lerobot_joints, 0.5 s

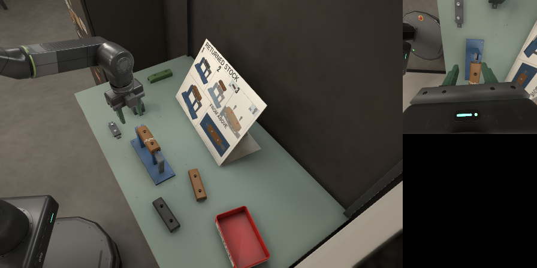R joints -44 30 78 0 72 -83, 464 301 193, 0 0 -100, 80 60 0, 54. Torso joints 394. Base. Camera 640 -331 865, 7 62 -78, 100 -8 2
{"j1.pos": -44.0, "j2.pos": 29.6, "j3.pos": 77.7, "j4.pos": 0.2, "j5.pos": 72.4, "j6.pos": -82.9, "grip.pos": 49, "t1.pos": 393.5, "forward.pos": 0.0, "left.pos": 0.0, "turn_left.pos": 0.0}

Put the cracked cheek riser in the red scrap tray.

{"j1.pos": -36.1, "j2.pos": 35.0, "j3.pos": 79.0, "j4.pos": 0.1, "j5.pos": 66.1, "j6.pos": -82.7, "grip.pos": 49, "t1.pos": 393.6, "forward.pos": -0.2, "left.pos": 0.0, "turn_left.pos": 0.0}
